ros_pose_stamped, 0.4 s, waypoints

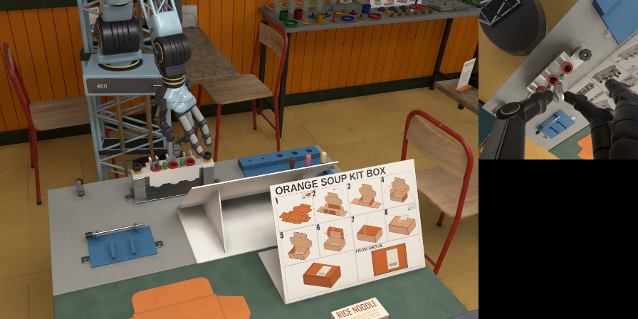R 509 205 1005, 0 0 -100, 53 85 0, 16, tips 0 -21 176, 30 94 176, 0 18 177, -30 103 173. Base. Camera 1815 248 1786, -83 10 -55, 9 99 3
pose: {position: {x: 0.5086, y: 0.2048, z: 1.0052}, orientation: {x: 0.277, y: 0.961, z: 0.001, w: 0.000}}
gripper: {position: 0.0161}
thumb: {thumb_x: 0.0000, thumb_y: -0.0210, thumb_z: 0.1756}
index: {index_x: 0.0303, index_y: 0.0942, index_z: 0.1760}
middle: {middle_x: 0.0000, middle_y: 0.0184, middle_z: 0.1775}
ring: {ring_x: -0.0303, ring_y: 0.1033, ring_z: 0.1732}
base: {forward: 0.0000, left: 0.0000, turn_left: 0.000}

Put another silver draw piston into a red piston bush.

pose: {position: {x: 0.4880, y: 0.2409, z: 0.9872}, orientation: {x: 0.158, y: 0.987, z: 0.002, w: 0.000}}
gripper: {position: 0.0017}
thumb: {thumb_x: 0.0000, thumb_y: -0.0101, thumb_z: 0.1716}
index: {index_x: 0.0303, index_y: 0.0943, index_z: 0.1759}
middle: {middle_x: 0.0000, middle_y: 0.0024, middle_z: 0.1716}
ring: {ring_x: -0.0303, ring_y: 0.1087, ring_z: 0.1690}
base: {forward: 0.0001, left: 0.0001, turn_left: 0.000}
